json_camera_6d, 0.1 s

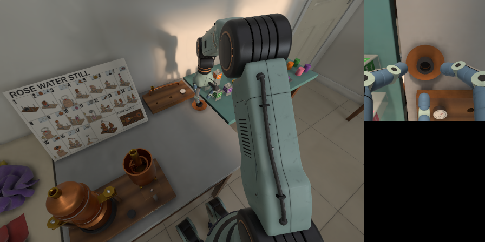R 96 -124 814, 0 63 78, -100 2 -2, 55, tips 0 -36 146, 30 17 146, -31 17 146. Base. Camera 627, 0 -63 -78
{"arm": {"position": [0.096, -0.124, 0.814], "rotation": [0.029, 0.780, -0.625, -1.000, 0.022, -0.018], "gripper": 0.055, "thumb": [0.000, -0.036, 0.146], "index": [0.030, 0.017, 0.146], "middle": [-0.031, 0.017, 0.146]}, "base": [0.000, 0.000, 0.000]}

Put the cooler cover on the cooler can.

{"arm": {"position": [0.097, -0.116, 0.827], "rotation": [0.029, 0.784, -0.620, -1.000, 0.022, -0.018], "gripper": 0.055, "thumb": [0.000, -0.036, 0.146], "index": [0.031, 0.017, 0.146], "middle": [-0.031, 0.018, 0.146]}, "base": [0.000, 0.000, 0.000]}
